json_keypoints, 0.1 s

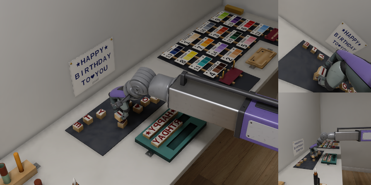R 796 210 871, 1 0 -100, 100 -2 1, 8, tips 15 26 122, 16 66 123, 7 32 73, -8 29 66, -17 31 57. Base. Camera 38 776 1743, 58 -51 -64, -67 -74 -2
{"arm": {"points": [795.2, 209.7, 991.1, 782.1, 210.6, 871.0, 810.1, 210.0, 871.2], "thumb": [15.0, 25.8, 122.0], "index": [15.7, 65.9, 122.8], "middle": [6.8, 31.7, 72.6], "ring": [-8.4, 28.7, 66.4], "little": [-16.9, 30.8, 57.0]}, "base": [0.0, 0.0, 0.000]}

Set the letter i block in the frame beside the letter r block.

{"arm": {"points": [760.0, 163.9, 991.4, 749.7, 164.0, 871.4, 769.7, 164.5, 871.3], "thumb": [16.2, 37.6, 119.0], "index": [16.8, 55.6, 120.7], "middle": [6.8, 32.7, 70.7], "ring": [-8.4, 28.7, 62.7], "little": [-16.5, 31.0, 57.4]}, "base": [0.0, 0.1, 0.000]}
